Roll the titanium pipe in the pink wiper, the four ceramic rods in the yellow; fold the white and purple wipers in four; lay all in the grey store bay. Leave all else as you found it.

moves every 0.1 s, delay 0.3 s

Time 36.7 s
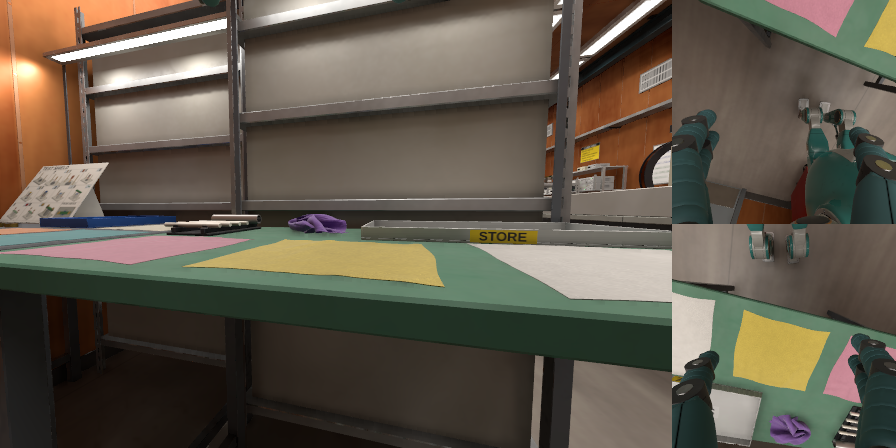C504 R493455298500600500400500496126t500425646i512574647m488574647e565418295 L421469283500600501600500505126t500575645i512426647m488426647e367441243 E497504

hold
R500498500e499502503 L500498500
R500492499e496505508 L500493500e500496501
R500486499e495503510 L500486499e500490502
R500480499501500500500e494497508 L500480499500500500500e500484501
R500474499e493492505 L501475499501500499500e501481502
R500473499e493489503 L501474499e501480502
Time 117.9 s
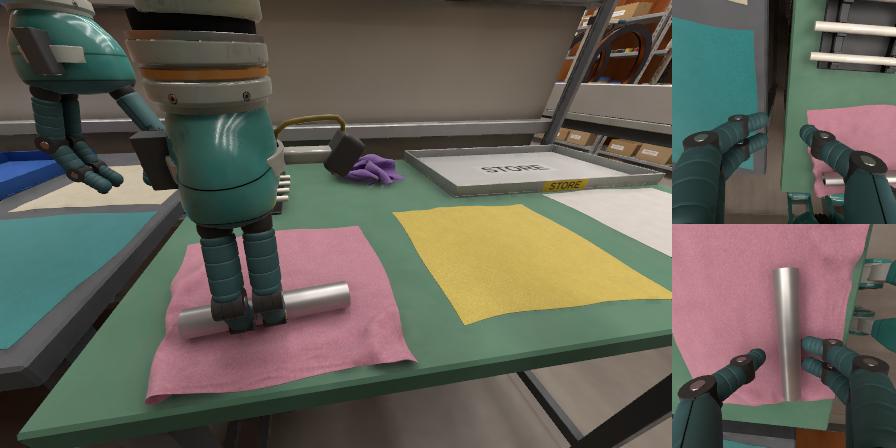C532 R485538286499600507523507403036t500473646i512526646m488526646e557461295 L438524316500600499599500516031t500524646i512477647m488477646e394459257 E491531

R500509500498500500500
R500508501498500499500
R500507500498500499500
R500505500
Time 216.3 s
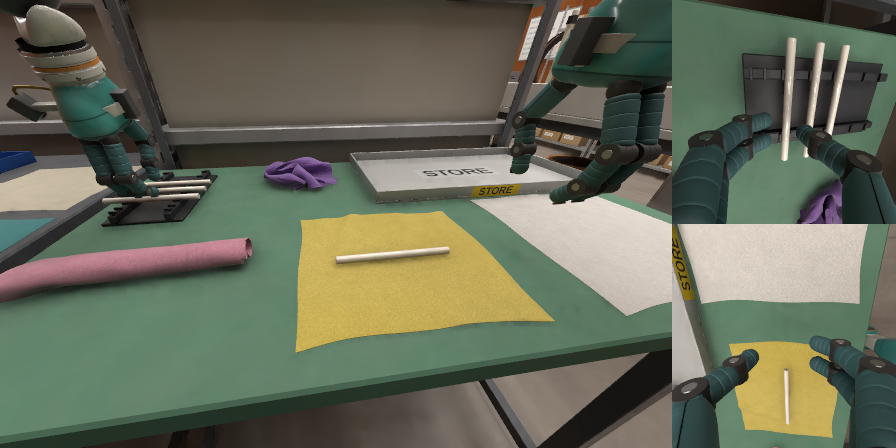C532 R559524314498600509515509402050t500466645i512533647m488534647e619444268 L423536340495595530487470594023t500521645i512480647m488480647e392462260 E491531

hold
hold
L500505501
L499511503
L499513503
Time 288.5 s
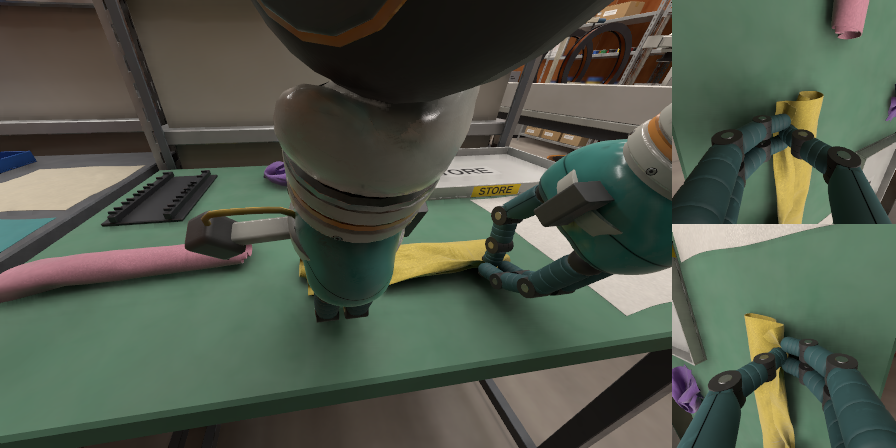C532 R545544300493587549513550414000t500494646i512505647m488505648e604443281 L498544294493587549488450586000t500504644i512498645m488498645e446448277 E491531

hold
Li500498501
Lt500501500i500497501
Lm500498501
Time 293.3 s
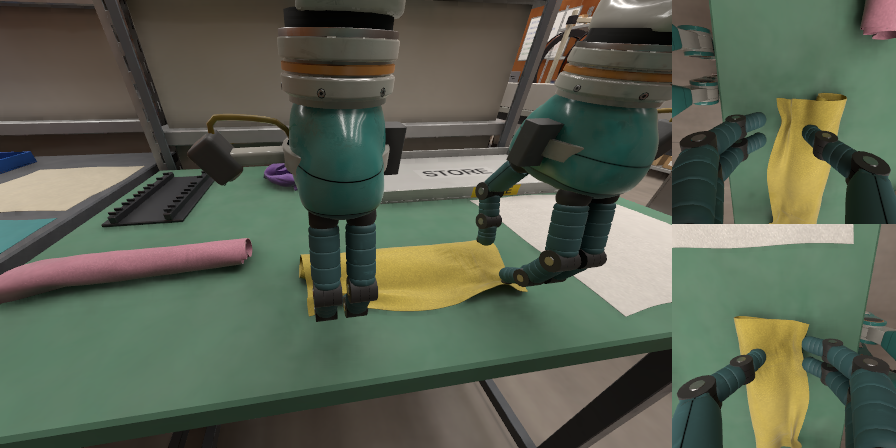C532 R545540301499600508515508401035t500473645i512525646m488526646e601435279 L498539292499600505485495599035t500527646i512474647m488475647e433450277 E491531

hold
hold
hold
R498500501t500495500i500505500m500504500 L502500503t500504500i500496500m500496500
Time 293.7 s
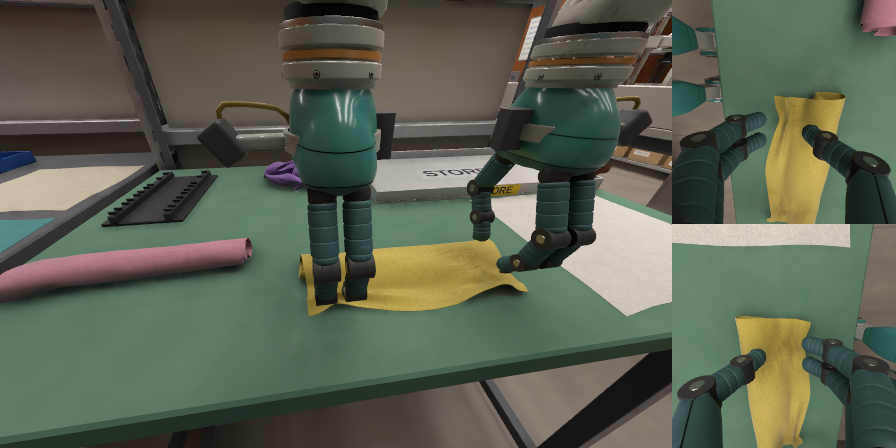C532 R544539302500600500515500401035t500473645i512525646m488526646e600436280 L498539293500600500485500599035t500527646i512474647m488475647e433451277 E491531

R495500502t500490500i500510500m500509500 L504500505t500509500i500491500m500490500
R492500504 L505500507t500509500i500491500
R490500505 L506500509
R490500505t500498500 L506500510
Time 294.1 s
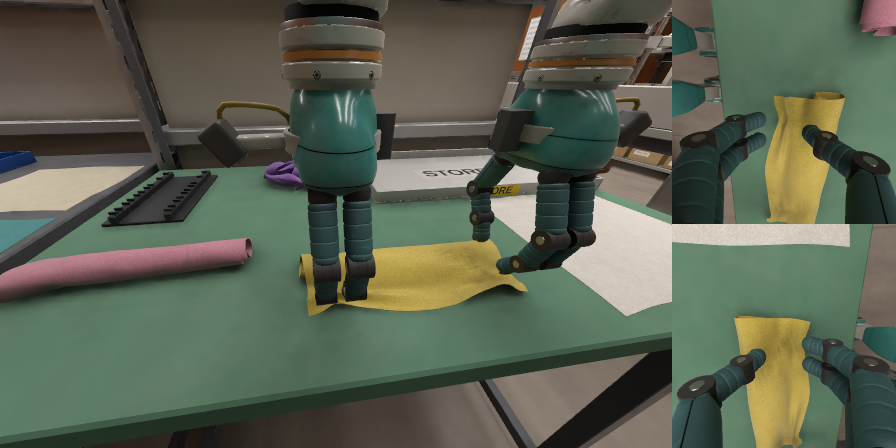C532 R544539302500600500515500401037t500473645i512526646m488526646e600436280 L499539293500600500485500599036t500527646i512474647m488474647e433451277 E491531

R490500505 L506501510
R490500505 L507500511
R490500505 L507500511
R490500506 L506500511500500500500
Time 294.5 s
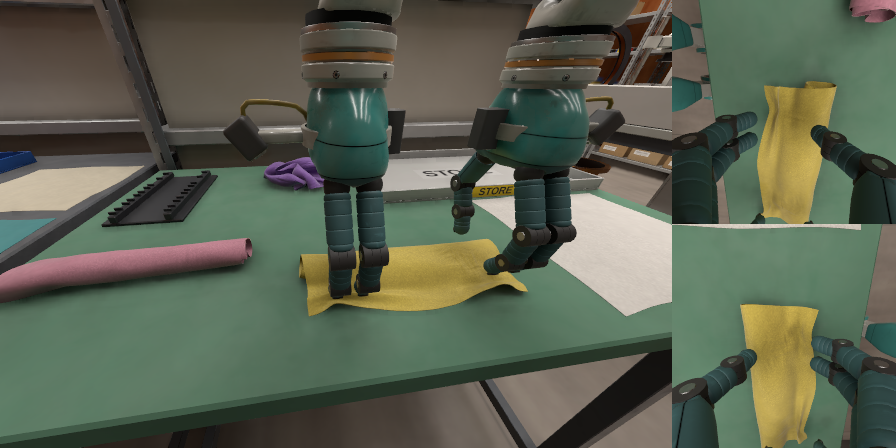C532 R540539304501600500515500401054t500464645i512535646m488534646e596437282 L501539297500600500485500599053t500536646i512466647m488465647e436452278 E491531

R491500507 L505501511
R492503506 L504502510
R494506505 L503505509
R496508504e493503504 L503508507
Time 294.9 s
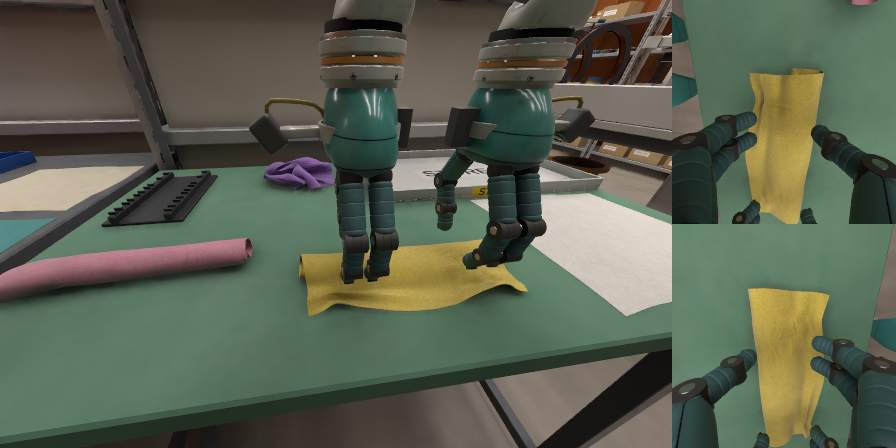C532 R536539306500600500515500401054t500464645i512535646m488534646e592437285 L504539302500600500485500599054t500536646i512465647m488465647e439454278 E491531

R498510503e494503504 L502510505
R499511501e496505504 L501512503e504504501
R500511500e498506503 L500512501
R500508500e499504502 L500508500
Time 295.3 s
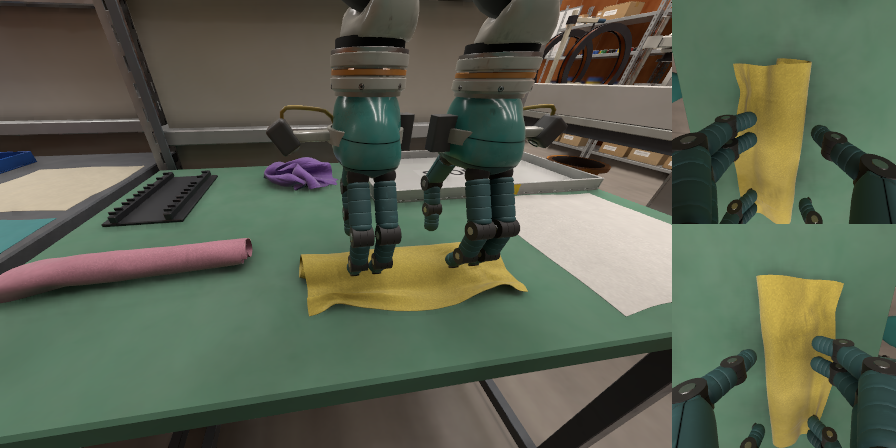C532 R533541309501600500515500401054t500464645i512535646m488534646e589439287 L505541306500600500485500599054t500536646i512465647m488465647e442457279 E491531

R500506500e499503501 L500506500
R500504500e499502501 L500504500
hold
hold
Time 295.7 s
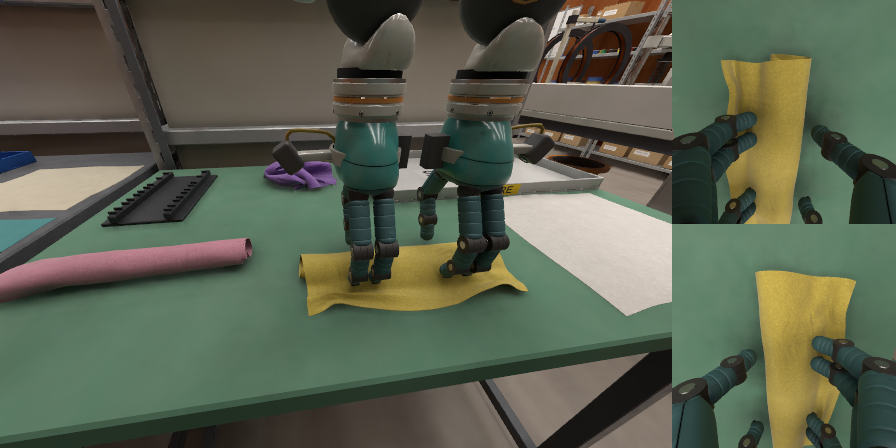C532 R533545309500600500515500401054t500464645i512535646m488534646e588441288 L505545306500600500485500599054t500536646i512465647m488465647e444459279 E491531

hold
hold
R500501499t500505500i500496500m500495500 L500501499t500495500i500505500m500505500
hold
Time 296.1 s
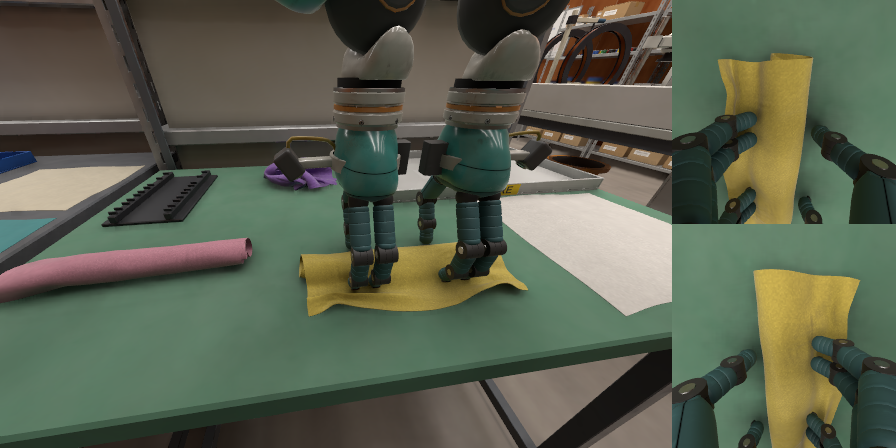C532 R533546309500600500515500401054t500464645i512535646m488535646e587442288 L505547306500600500485500599054t500536646i512465647m488465647e444459279 E491531

R500501499t500505500i500496500 L500501499t500495500i500505500m500505500
R500500499t500505500i500496500m500495500 Lt500495500i500505500m500506500
Rt500505500i500496500m500495500 Lt500495500i500505500m500506500
Rt500505500i500496500m500495500 Lt500495500i500505500m500506500
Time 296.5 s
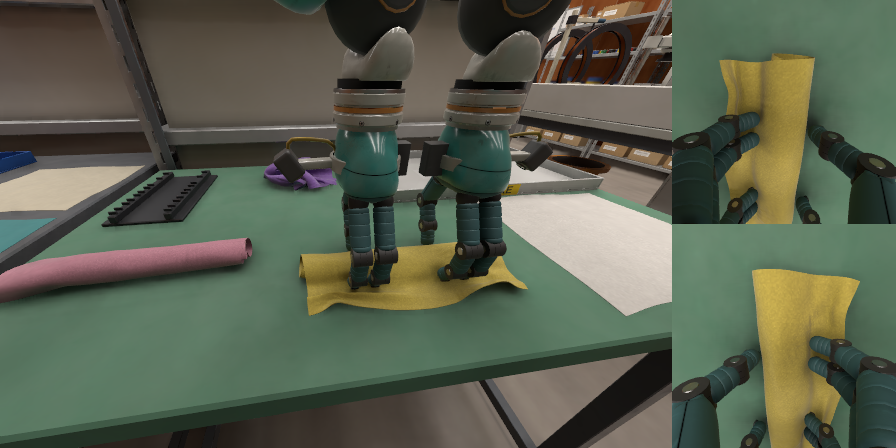C532 R533547309500600500515500401047t500468645i512532646m488531646e587442288 L506547306500600500485500599047t500532646i512469647m488468647e444459279 E491531

Rt500505500i500496500m500495500 Lt500494500i500505500m500506500
Rt500505500i500496500m500495500 Li500506500m500506500
Rt500506500i500496500m500495500 Lt500496499m500507499
Rt500501499i500495500m500494499 Lt500498499i500507499m500508499
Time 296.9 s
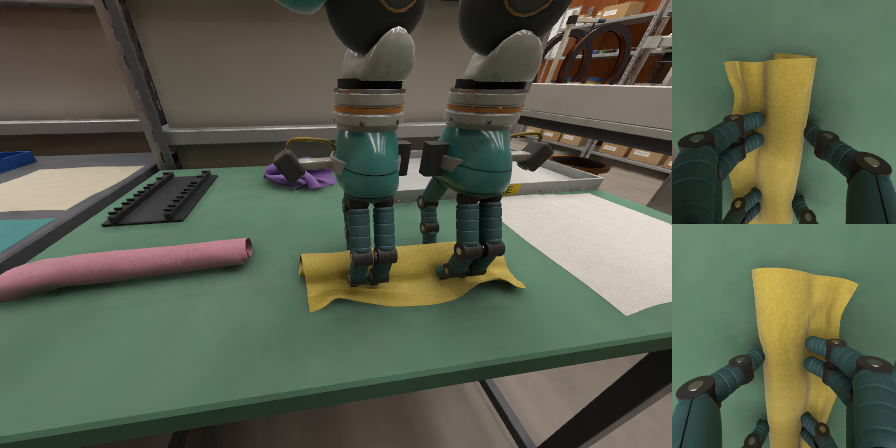C532 R533547309500600500515500401038t500472646i512528646m488527647e587442288 L506547306500600500485500599039t500528646i512473647m488472647e444459279 E491531

Rt500501499m500494499 Li500507499m500503499
Ri500495500m500494499 Lt500498499i500507499
Rt500501500i500495500m500494500 Lt500498499i500507499
Ri500494500 Lt500495499i500504499m500505499
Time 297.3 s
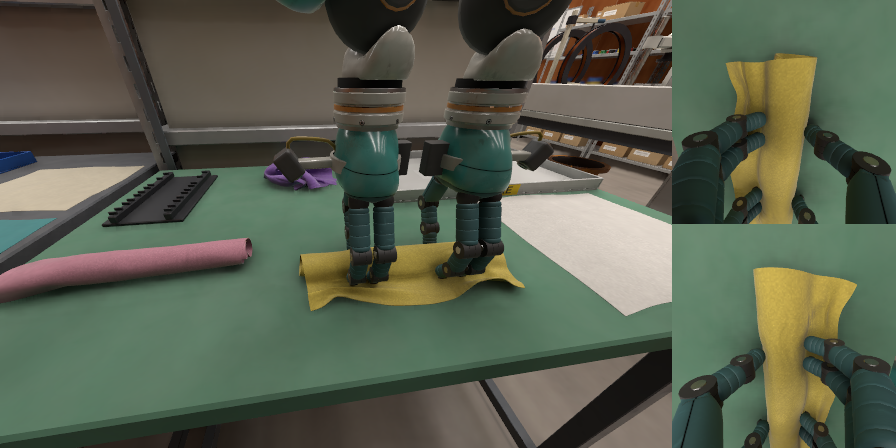C531 R533546309500600500515500401037t500472646i512527647m488526647e588442288 L506547306500600500485500599037t500529646i512475647m488474648e444459279 E491531

Rm500494500 Lt500490498i500507498m500508498
Rt500502499i500493499m500493499 Lt500487497i500509497m500510498
Ri500493499m500492499
Ri500493499 Lt500490498i500507498m500507499
Rt500502499i500493499m500497499 Lt500493498i500505498m500503499
